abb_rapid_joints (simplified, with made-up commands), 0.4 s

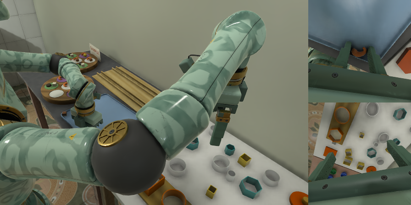R joints 155 62 -125 79 -120 134 -167, 497 -471 295, -1 0 -100, 77 64 0, 110. L joints 85 3 -87 108 115 -121 -18, 365 -56 17, 0 0 -100, 30 -96 -1, 35. Torso joints 216. Base. Camera 117 -653 634, 56 58 -59, 74 -67 5
T_ROB_R: MoveAbsJ [155.4,61.6,-125.3,79.0,-120.1,134.5,-167.2], v10, fine, tool0;
T_ROB_R: g_MoveTo 110.0;
T_ROB_L: MoveAbsJ [85.5,3.0,-86.9,107.8,114.7,-120.7,-18.3], v10, fine, tool0;
T_ROB_L: g_MoveTo 35.5;
Set_torso [215.9];
Set_base [0.0,0.0,0.0];

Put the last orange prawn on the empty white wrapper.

T_ROB_L: MoveAbsJ [85.7,2.9,-87.0,108.1,114.5,-120.7,-17.8], v10, fine, tool0;
T_ROB_L: g_MoveTo 29.8;
Set_base [0.0,-0.1,0.0];
